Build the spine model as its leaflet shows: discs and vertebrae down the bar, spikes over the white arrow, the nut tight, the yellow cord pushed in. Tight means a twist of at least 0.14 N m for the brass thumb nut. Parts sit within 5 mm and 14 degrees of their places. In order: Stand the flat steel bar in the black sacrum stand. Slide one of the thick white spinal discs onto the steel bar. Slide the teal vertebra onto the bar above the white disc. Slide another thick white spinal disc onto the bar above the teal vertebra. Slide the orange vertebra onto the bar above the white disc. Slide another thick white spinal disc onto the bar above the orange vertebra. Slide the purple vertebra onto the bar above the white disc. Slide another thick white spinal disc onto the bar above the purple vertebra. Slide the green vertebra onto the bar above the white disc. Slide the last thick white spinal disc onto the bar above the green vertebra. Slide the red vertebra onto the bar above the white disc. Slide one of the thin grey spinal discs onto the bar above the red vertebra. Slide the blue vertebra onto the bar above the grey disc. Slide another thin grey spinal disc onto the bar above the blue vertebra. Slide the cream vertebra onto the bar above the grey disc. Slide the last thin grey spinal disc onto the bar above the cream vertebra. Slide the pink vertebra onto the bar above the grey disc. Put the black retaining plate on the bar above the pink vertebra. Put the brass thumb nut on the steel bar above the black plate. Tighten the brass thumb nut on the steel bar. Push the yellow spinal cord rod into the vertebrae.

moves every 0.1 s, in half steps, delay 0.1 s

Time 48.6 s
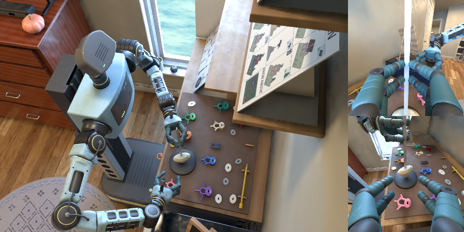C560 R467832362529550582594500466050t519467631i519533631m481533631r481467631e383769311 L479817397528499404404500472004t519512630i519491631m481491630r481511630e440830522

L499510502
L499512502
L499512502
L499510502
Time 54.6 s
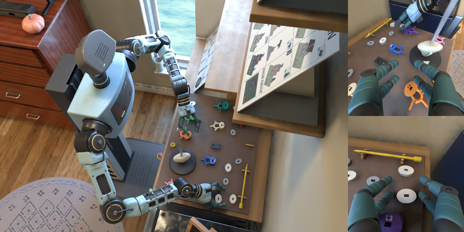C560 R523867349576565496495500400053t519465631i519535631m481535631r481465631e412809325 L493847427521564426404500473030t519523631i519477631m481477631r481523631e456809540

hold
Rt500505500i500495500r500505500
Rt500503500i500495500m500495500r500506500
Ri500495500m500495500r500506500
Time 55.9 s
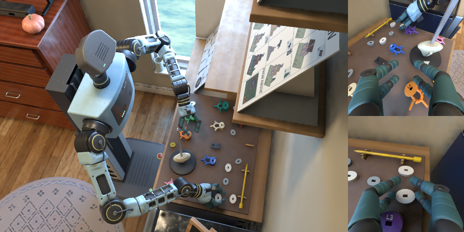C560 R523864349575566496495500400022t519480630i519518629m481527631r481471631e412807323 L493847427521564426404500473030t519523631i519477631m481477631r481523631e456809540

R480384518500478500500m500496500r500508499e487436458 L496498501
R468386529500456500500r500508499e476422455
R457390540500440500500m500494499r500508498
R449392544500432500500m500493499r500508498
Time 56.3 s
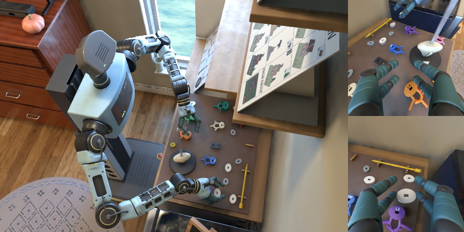C560 R519844353575566508511500401033t519475631i519525631m481529632r481473632e408794316 L492847427521564426404500473030t519523631i519477631m481477631r481523631e456809540

R448390547500428500500m500492499r500508498
R448390547502428501500m500491498r500508498
R449388549502426501500m500490498r500509498
R447388551502426499500m500489498
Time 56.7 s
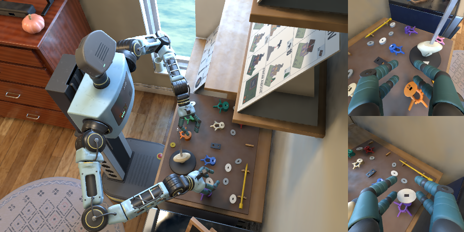C560 R510826361565566537551499414034t519475631i519525631m481529632r481473631e403783312 L492847427521564426404500473030t519523631i519477631m481477631r481523631e456809540

R448386553502426499500m500489498
R445386551502426499500m500488498r500510498
R445388551502426499500m500488497
R445388550502426501500m500487497
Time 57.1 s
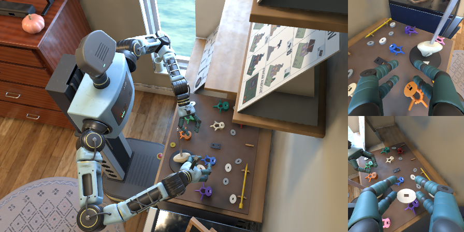C560 R500806370543566561582499443034t519475631i519525631m481528632r481473632e406780311 L492847427521564426404500473030t519523631i519477631m481477631r481523631e456809540

R447388549502426501500m500487497r500511497
R447388549502426501500m500486497r500512497
R447392549502428501500e587484525
R450398546502432499500m500485496r500513497
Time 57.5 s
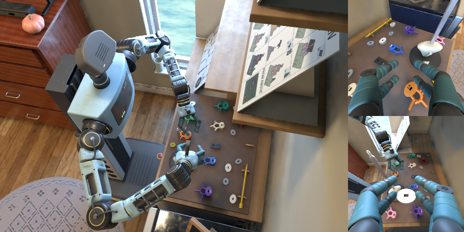C560 R490787379512566574599500484034t519475631i519525631m481528632r481473632e419779314 L492847427521564426404500473030t519523631i519477631m481477631r481523631e456809540

R454412539500442500500
R464432530500454500500m500484496
R476456519501470502500r500514496
Rr500515496
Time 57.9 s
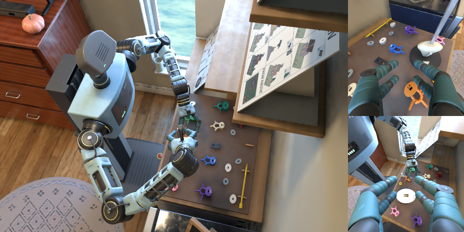C560 R482772385488566574599500517034t519475631i519525631m481527632r481473632e430775319 L492847427521564426404500473030t519523631i519477631m481477631r481523631e456810540

Rm500483495
Rr500516496
hold
Rm500482495r500517495
R496500509
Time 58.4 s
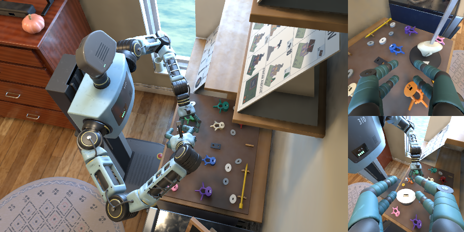C560 R482771386484566574598500521034t519475631i519525631m481527631r481473632e431775319 L492847427521564426404500473030t519523631i519477631m481477631r481523631e456809540

R493502522500498500500
R490504540m500481494r500518495
R485506555500496500500
R487506559500496500500m500480494r500519494
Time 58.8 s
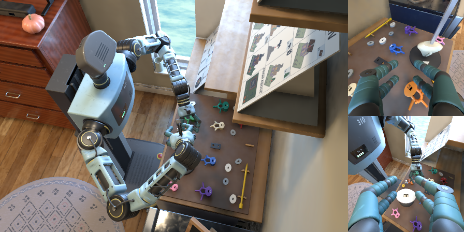C560 R481771390483566574598500522034t519475631i519525631m481527631r481473632e432775320 L492847427521564426404500473030t519523631i519477631m481477631r481523631e456809540

R486506551500496500500
R490502534m500480494r500520494
Rm500479494
hold
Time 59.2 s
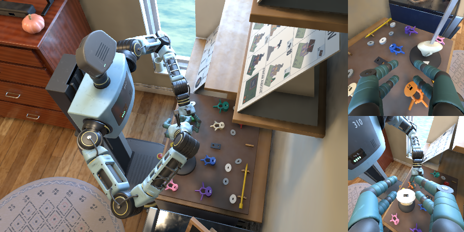C560 R479772398482566573597501524034t519475631i519525631m481527631r481473631e435776322 L493847427521564426404500473030t519523631i519477631m481477631r481523631e456809540

Rm500479493r500521493
Rm500478493
R498500501r500522493
hold
R498502501m500477493r500523493
R498502501
R498504501m500476492
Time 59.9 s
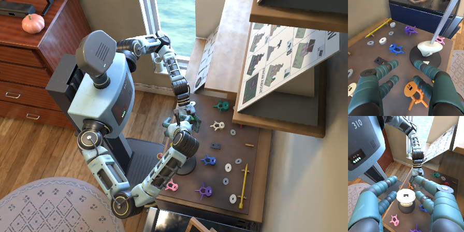C560 R479773399482566573597500524034t519475631i519525631m481527631r481473631e435776322 L492847427521564426404500473030t519523631i519477631m481477631r481523631e456809540

R498504501r500524492
R498506501
Rr500525492
R498504501m500475492
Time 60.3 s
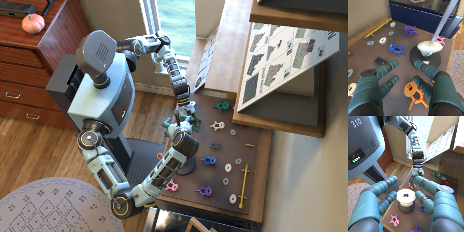C560 R479774399482566573597501524034t519475631i519525631m481527631r481473631e434777322 L492847427521564426404500473030t519523631i519477631m481477631r481523631e456809540

R498504501
R498504501m500474491r500526491
R496504501
R496506501
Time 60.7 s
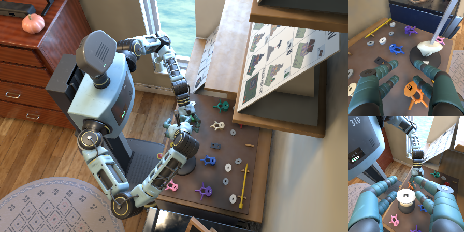C560 R479774399482566573597500524034t519475631i519525631m481527631r481473631e434777322 L492847427521564426404500473030t519523631i519477631m481477631r481523631e456809540

R496506501r500527491
R498508501m500473490
R498510501r500528490
R498512501
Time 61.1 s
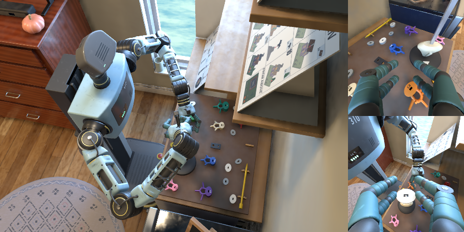C560 R479776399482566573597500524034t519475631i519525631m481527631r481473631e434778321 L492847427521564426404500473030t519523631i519477631m481477631r481523631e456809540

R498512501m500472490
R498512501r500529490
R498512501
R498512501m500471489r500529489
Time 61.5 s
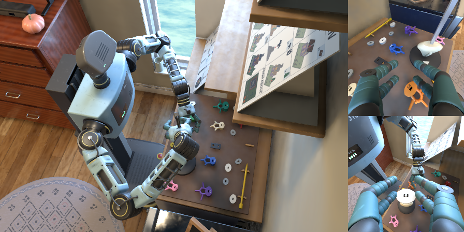C560 R479778399482566573597500524034t519475631i519525631m481527631r481473631e433779321 L492847427521564426404500473030t519523631i519477631m481477631r481523631e456809540

R498510501
R498508501r500530489
Rm500470489
hold
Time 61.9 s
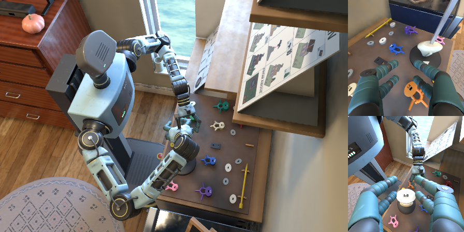C560 R479780399482566573597501524034t519475631i519525631m481527631r481473631e432780321 L492847427521564426404500473030t519523631i519477631m481477631r481523631e456809540

Rr500531488
Rm500469488
hold
Rr500532488
R496506501m500468488
R496522501502500499500r500532487
R498544499506500500500e481518492
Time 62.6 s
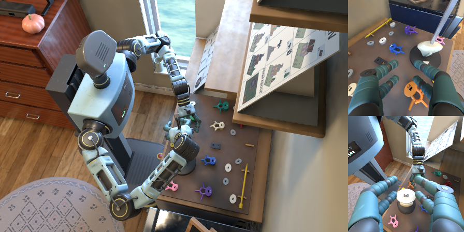C560 R479782399482565573597500524034t519475631i519525631m481527631r481473631e432780321 L492847427521564426404500473030t519523631i519477631m481477631r481523631e456809540

R498566499511500501500m500467487r500533487e473528491
R498584499511500503500e469536492
R498596499511500503500e470540495
R498610499r500534486
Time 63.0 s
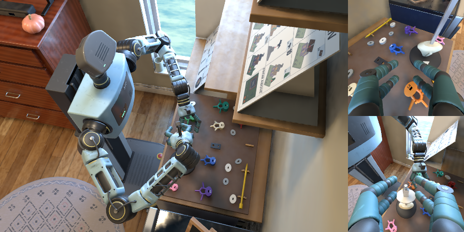C560 R479795398481560578597500524034t519475631i519525631m481527631r481473631e427786319 L492847427521564426404500473030t519523631i519477631m481477631r481523631e456809540

R498620499m500466486
R496628501
R496630501
R496632501m500465486r500535486
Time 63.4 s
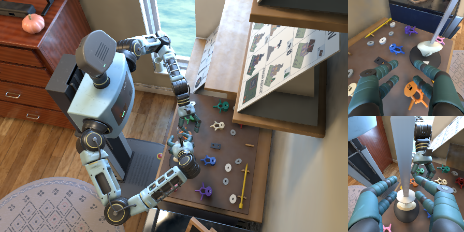C560 R479817398480558579597500524034t519475631i519525631m481527631r481473631e422794320 L492847427521564426404500473030t519523631i519477631m481477631r481523631e456809540

R498632501r500535485
R498620501m500465485e493534514
R496600501e497526513
R496572501m500464485r500536485
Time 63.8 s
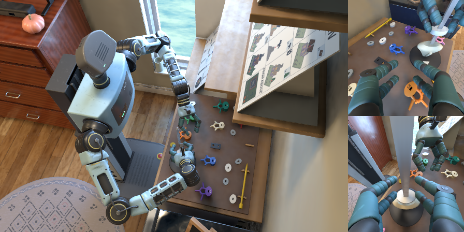C560 R479839398480558579597501524034t519475631i519525631m481527631r481473631e421801323 L492847427521564426404500473030t519523631i519477631m481477631r481523631e456809540

R496544501
R496522501r500536484
R499508502m500463484
Rr500537484
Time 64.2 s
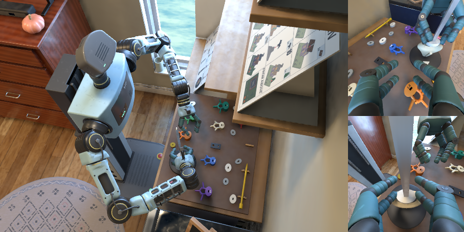C560 R479845398480559578597500524034t519475631i519525631m481527631r481474631e420802324 L492847427521564426404500473030t519523631i519477631m481477631r481523631e456809540

R499500502
hold
Rm500462483r500537483
Rt500488500i500512500m500473489r500526489 Lt500512500i500488500m500488500r500512500
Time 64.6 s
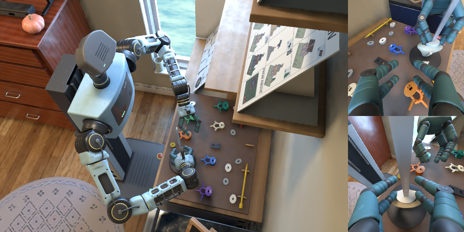C560 R479845398480559578597500524034t519475631i519525631m481527631r481474631e420802324 L492847427521564426404500473030t519523631i519477631m481477631r481523631e456809540

Rm500475490r500524490 Lt500515500i500485500m500485500r500515500
Rm500477491r500522491
Rm500479492r500521492
Rm500481492r500519493 Lr500503500
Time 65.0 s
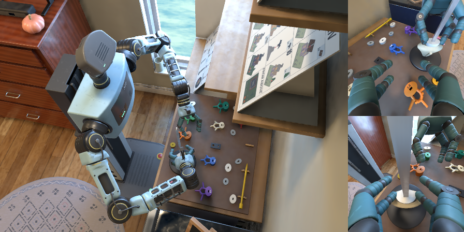C560 R479845398480559578597500524056t519464631i519536631m481527631r481473630e420802324 L492847427521564426404500473057t519537631i519463631m481463631r481537631e456809540

Rm500482493r500518494
Rm500484494r500516494
Rm500486495r500514495
Rm500488496r500512496
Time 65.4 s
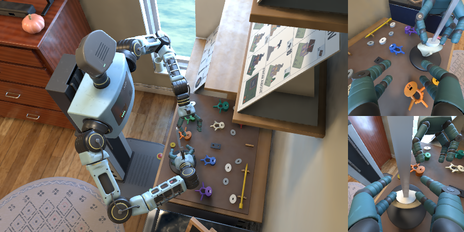C560 R479845399480559578597500524057t519463631i519537631m481527630r481473630e421802324 L492847427521564426404500473059t519538631i519462631m481462631r481538631e456809540

Rm500489497r500511497
Rm500491498r500509498
Rm500493499r500507499
Rm500495499r500505499
Rm500496500r500504500
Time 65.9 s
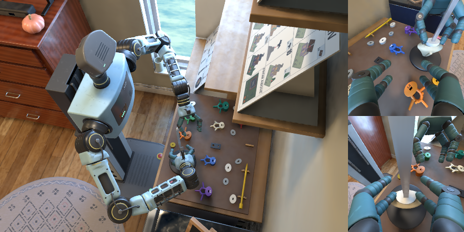C560 R479845399480559578597500524057t519463631i519537631m481528630r481472630e421802324 L492847427521564426404500473059t519538631i519462631m481462631r481538631e456809540

Rm500498500r500502500
Rm500500501r500500501
Rm500501501r500499500
Rm500503501r500497500
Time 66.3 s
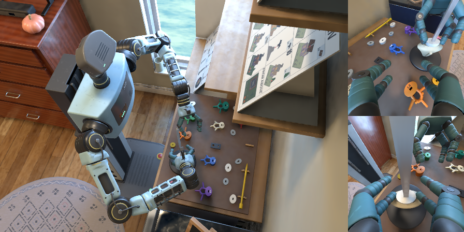C560 R479845399480559578597500524057t519463631i519537631m481529630r481471630e421802324 L492847427521564426404500473059t519538631i519462631m481462631r481538631e456809540

Rm500504501r500496501
Rm500506500r500494501
Rm500506500r500494501
Rr500495500
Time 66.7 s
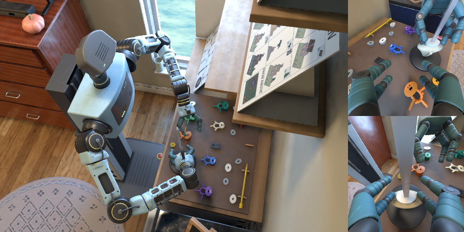C560 R479845399480559578597500524057t519463631i519537631m481533631r481467631e421802324 L492847427521564426404500473059t519538631i519462631m481462631r481538631e456809540

Rm500503500
hold
R499492490 L506500509500496500500
R505482470 L520502522500486500500
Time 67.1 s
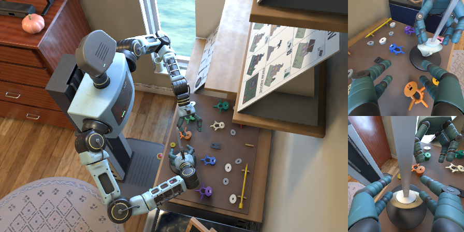C560 R479845398480559578597500524057t519463631i519537631m481537631r481463631e420802323 L493847427521564426404500473059t519538631i519462631m481462631r481538631e456809540

R508466444500502500500 L542506543500470500500
R511452423500506500500 L564508562500456500500e479488522
R506448426498520501500 L580510576502444499500
R493456450498542501500 L589510586502438499500
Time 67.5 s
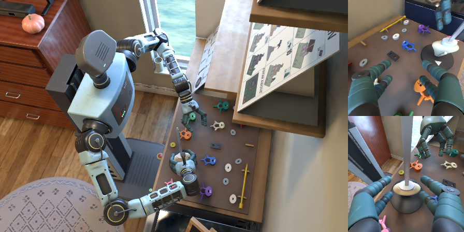C560 R481838387484559579598500519057t519463631i519537631m481537631r481463631e417798319 L503848437537564433412500452059t519538631i519462631m481462631r481538631e452807544

R481464474496558501500 L594512589502436499500
R472470489496566501500 L595512593500434500500
R471474493496568501500 L595512593502434499500
R473480493496568501500 L595512593502434499500e489528482
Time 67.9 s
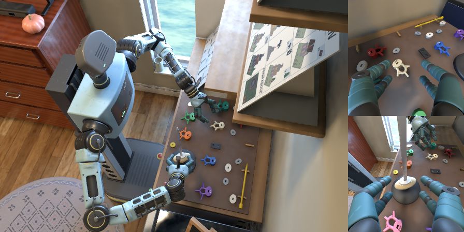C560 R478832383514562577598501481057t519463631i519537631m481537631r481463631e400787312 L521850453559565452437499422059t519538631i519462631m481462631r481538631e448809544

R471492493496568501500 L592512590502434499500e497532474
R466504490496566501500 L588510585502438499500
R458528488498560501500 L575508573502446499500
R446562485500548500500 L556506556502460499500
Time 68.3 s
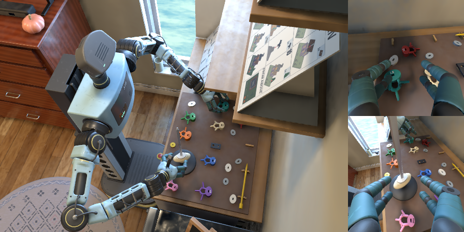C560 R473833380543565563582500443057t519463631i519537631m481537631r481463631e386773311 L537852469572566477469500405059t519538631i519462631m481462631r481538631e448814540

R445576487499534498500 L534504537502472499500
R454570489499520498500
R469546494500510500500
R485524498
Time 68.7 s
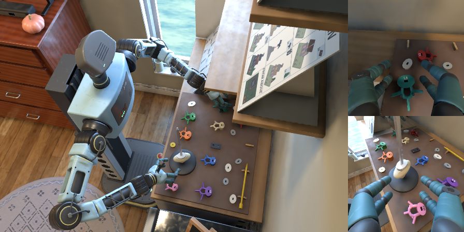C560 R465845378554564555572500431057t519463631i519537631m481537631r481463631e383770311 L541853473574566486481500402059t519538631i519462631m481462631r481538631e448817537

hold
hold
hold
hold
L498518501500498500500
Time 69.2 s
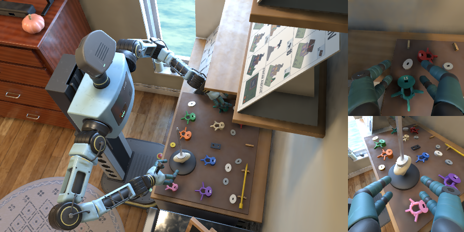C560 R465847378553564555572500430057t519463631i519537631m481537631r481463631e383770311 L541853473574566486481501402059t519538631i519462631m481462631r481538631e448817537

L498538501500496500500
L498550501
L498548501
L498538501
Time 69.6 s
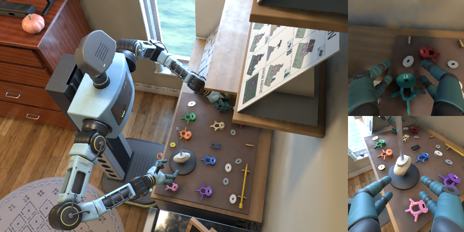C560 R465847378553564555572500430057t519463631i519537631m481537631r481463631e383770311 L542861473574566487483501402059t519538631i519462631m481462631r481538631e447820534

L498528501e498506494
Le501502498
L498506501
hold
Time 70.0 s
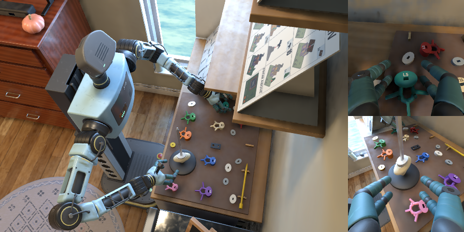C560 R465847378553564555572500430057t519463631i519537631m481537631r481463631e383770311 L541864473574566488483501401059t519538631i519462631m481462631r481538631e446821533

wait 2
Lt500489500i500511500m500511500r500489500
Lt500497500i500505500m500505500r500495500
Lt500496500
Lt500495500i500505500m500505500r500495500
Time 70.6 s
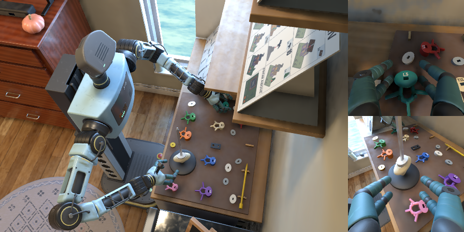C560 R465847378553564555572500430057t519463631i519537631m481537631r481463631e383770311 L541864473574566488483501401048t519532631i519468631m481468631r481532631e446821533

Lt500495500
Lt500495500i500505500
Lt500499499
Lt500496498i500507498m500509498r500491498
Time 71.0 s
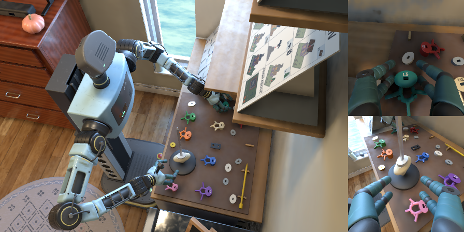C560 R465847378553564555572500430057t519463631i519537631m481537631r481463631e383770311 L541864473574566488483501401039t519528631i519472631m481469631r481531631e446821533

Lt500493498i500511497m500514497r500486497
Lm500514497r500486497
hold
Lt500504502i500493502m500504500r500496500
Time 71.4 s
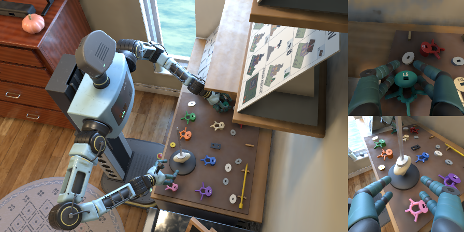C560 R465847378553564555572500430057t519463631i519537631m481537631r481463631e383770311 L541864473574566488483501401023t519521629i519482629m481470631r481530631e446821533

Lr500495500
Lm500505500
L499488502t500502500m500507500r500493500
L499466502
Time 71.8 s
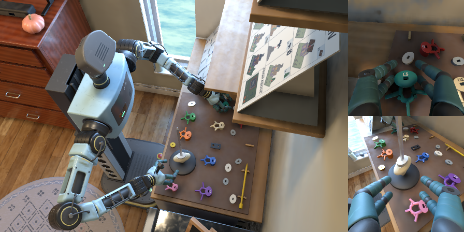C560 R465847378553564555572500430057t519463631i519537631m481537631r481463631e383770311 L541864473574566488483501401035t519526631i519474631m481469632r481531632e446820534

L495436495m500508499r500492499
L488410487500506500500m500509498r500491498e518474520
L474408465500520500500m500510498r500490498e519466526
L455424439500540500500m500511498e516462531
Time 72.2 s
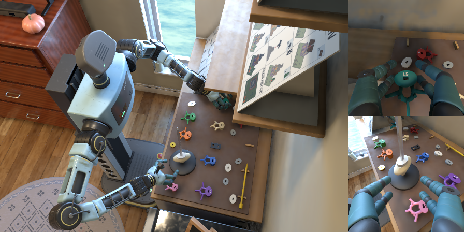C560 R465847378553564555572500430057t519463631i519537631m481537631r481463631e383770311 L540851471574566485479501402036t519526631i519474631m481470632r481530632e449817537

L438444419498556501500r500489498e514464529
L428452407498564501500m500512498e517466525
L425454402498566501500m500513497r500488497e523470517
L424454400498568501500r500487497
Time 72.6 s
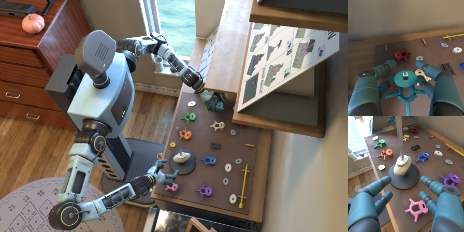C560 R465847378553564555572500430057t519463631i519537631m481537631r481463631e383770311 L528841455564566460446501416036t519526631i519473631m481470632r481530632e452811541

L425450404498568501500m500514497
L424446408498568501500r500486497
L425438412498568501500m500515496r500485496
L426430416498568501500m500516496
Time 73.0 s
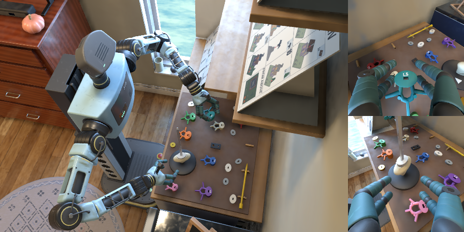C560 R465847378553564555572500430057t519463631i519537631m481537631r481463631e383770311 L514832437543566438417501444037t519526631i519473631m481470632r481530632e458808540

L428418422498558501500r500484496
L427408426498542501500m500517496
L427396434500528500500r500483496
L429386440500520500500m500518495r500482496
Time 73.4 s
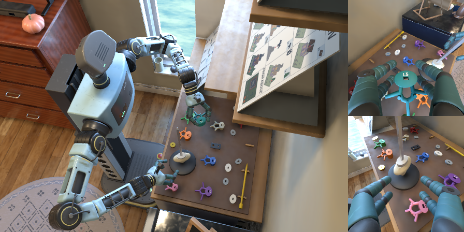C560 R465847378553564555572500430057t519463631i519537631m481537631r481463631e383770311 L502817424524566428405501469037t519526631i519473631m481470632r481530631e467807532

L433378449500516500500
L437374456498514501500m500519495r500481495e571468424
L439372462498512501500m500519495r500480495
L439372464498512501500m500520495
